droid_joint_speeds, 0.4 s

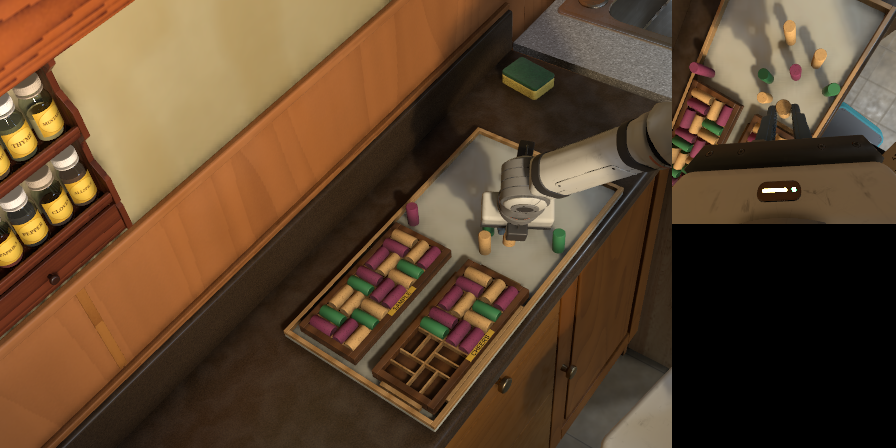R joints -14 3 130 -34 36 89, 478 30 1017, 33 -25 -91, -74 -67 -9, 21. Torso joints 475. Base. Camera -170 787 2174, 56 -36 -74, -66 -74 -14

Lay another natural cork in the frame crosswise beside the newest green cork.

[-0.02, 0.10, -0.26, 1.00, 0.22, -0.44, 0.87, 0.000, 0.000, 0.000, 0.000]
